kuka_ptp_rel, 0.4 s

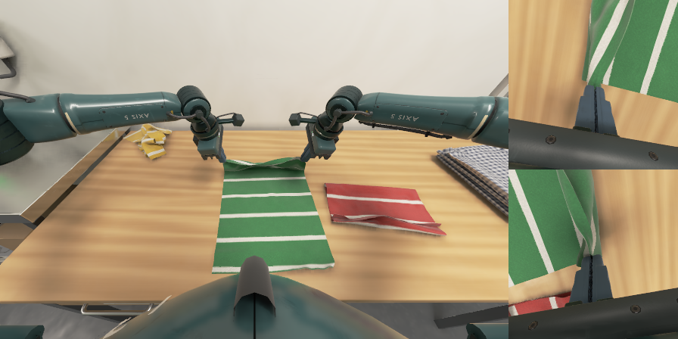R joints 100 41 -104 95 -91 65 -37, 551 -163 926, 29 16 -94, 96 0 29, 2. L joints 98 32 -101 93 -94 67 -29, 548 103 925, 28 -15 -95, -96 -1 -28, 1. Torso joints 349. Base. Head 0 43. Camera 112 0 1282, 73 0 -68, 0 -100 0

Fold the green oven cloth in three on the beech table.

R: PTP_REL {A1 -0.71, A2 6.34, A3 -2.35, A4 13.93, A5 -11.35, A6 -3.47, A7 10.54}
R: GRIP(0.0)
L: PTP_REL {A1 -0.59, A2 4.16, A3 -2.68, A4 14.34, A5 -11.43, A6 -2.71, A7 12.89}
L: GRIP(1.5)
